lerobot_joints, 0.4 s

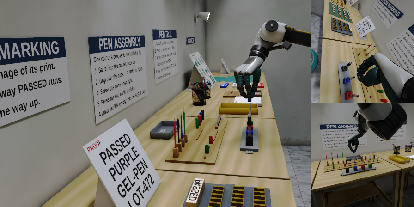R joints 12 48 96 78 -80 -46, 446 -386 179, 0 3 -100, 61 79 2, 4, tips 15 36 124, 24 54 126, 6 56 125, -10 43 56, -22 42 51. Torso joints 457. Base. Camera 381 800 394, 33 -92 -20, -94 -33 -5
{"j1.pos": 12.1, "j2.pos": 47.8, "j3.pos": 95.7, "j4.pos": 77.5, "j5.pos": -80.3, "j6.pos": -46.2, "grip.pos": 4, "thumb_x.pos": 14.8, "thumb_y.pos": 36.0, "thumb_z.pos": 124.0, "index_x.pos": 24.5, "index_y.pos": 53.5, "index_z.pos": 125.7, "middle_x.pos": 5.5, "middle_y.pos": 55.9, "middle_z.pos": 125.1, "ring_x.pos": -9.7, "ring_y.pos": 42.5, "ring_z.pos": 56.3, "little_x.pos": -21.9, "little_y.pos": 41.7, "little_z.pos": 51.1, "t1.pos": 456.7, "forward.pos": 0.0, "left.pos": 0.0, "turn_left.pos": 0.0}

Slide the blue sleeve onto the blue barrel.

{"j1.pos": 11.9, "j2.pos": 48.1, "j3.pos": 95.1, "j4.pos": 77.9, "j5.pos": -80.2, "j6.pos": -46.7, "grip.pos": 0, "thumb_x.pos": 15.9, "thumb_y.pos": 43.4, "thumb_z.pos": 121.8, "index_x.pos": 23.1, "index_y.pos": 48.9, "index_z.pos": 124.0, "middle_x.pos": 5.5, "middle_y.pos": 52.7, "middle_z.pos": 123.8, "ring_x.pos": -9.9, "ring_y.pos": 41.8, "ring_z.pos": 56.7, "little_x.pos": -21.6, "little_y.pos": 41.8, "little_z.pos": 51.1, "t1.pos": 456.7, "forward.pos": -0.1, "left.pos": -0.2, "turn_left.pos": 0.0}
